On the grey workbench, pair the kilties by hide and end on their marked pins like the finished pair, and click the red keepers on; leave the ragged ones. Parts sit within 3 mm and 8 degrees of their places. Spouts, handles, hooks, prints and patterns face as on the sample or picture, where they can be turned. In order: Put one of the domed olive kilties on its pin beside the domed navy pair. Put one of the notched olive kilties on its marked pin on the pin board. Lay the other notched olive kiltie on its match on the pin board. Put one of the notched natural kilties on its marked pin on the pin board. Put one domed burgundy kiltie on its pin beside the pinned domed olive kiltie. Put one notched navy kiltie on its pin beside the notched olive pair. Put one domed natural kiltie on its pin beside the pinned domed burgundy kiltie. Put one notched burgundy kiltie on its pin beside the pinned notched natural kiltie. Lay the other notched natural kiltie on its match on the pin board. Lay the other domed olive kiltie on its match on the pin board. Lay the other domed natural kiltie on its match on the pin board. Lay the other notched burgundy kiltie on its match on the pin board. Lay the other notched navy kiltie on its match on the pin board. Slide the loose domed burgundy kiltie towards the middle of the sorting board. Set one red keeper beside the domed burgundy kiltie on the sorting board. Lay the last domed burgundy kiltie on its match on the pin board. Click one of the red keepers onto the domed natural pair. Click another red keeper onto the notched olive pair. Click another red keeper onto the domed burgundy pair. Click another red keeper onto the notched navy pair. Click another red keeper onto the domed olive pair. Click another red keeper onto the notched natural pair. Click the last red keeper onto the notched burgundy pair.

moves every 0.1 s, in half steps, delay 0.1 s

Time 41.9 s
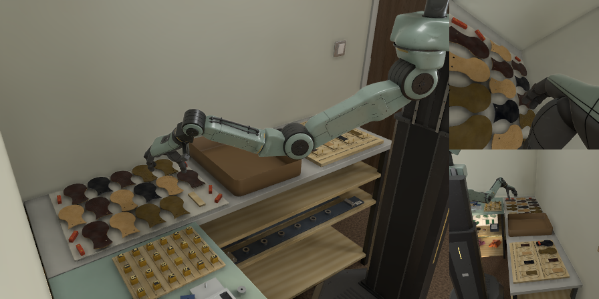C526 R448666561505592539402496521099t520497649i531615650m508615650r486549579e559634544

R500528500e500532500
R500530500e500532500
R500516500e500518500
hold
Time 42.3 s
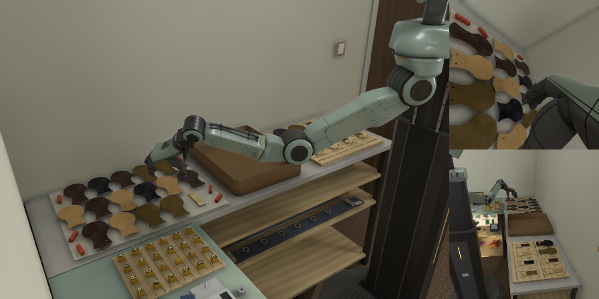C526 R448672561505592539402497521099t520497649i531615650m508615650r486549579e559639544

hold
hold
hold
R498526510
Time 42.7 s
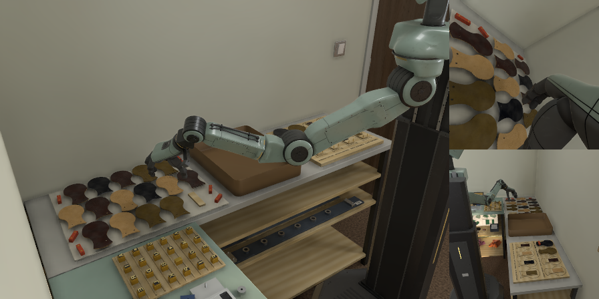C526 R448672561505592539402496521099t520497649i531615650m508615650r486549579e559639544

R496552520
R496578520500502500500
R496594511
R498600504498502501500
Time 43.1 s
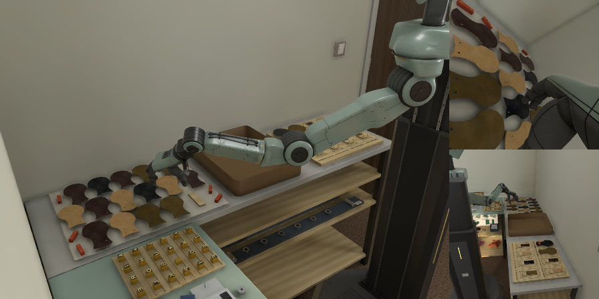C526 R448685564506592539402497522099t520497649i531615650m508615650r486549579e560641545

R500594500
R501572502
R501550502
R500524500
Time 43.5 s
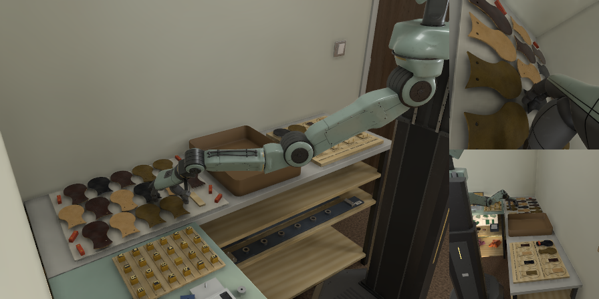C526 R448704565506592538403497523099t520497649i531615650m508615650r486549579e560642546

hold
hold
R500502500
Rt500503500i501499500m500498500
Rt500506500i501496500m500495500
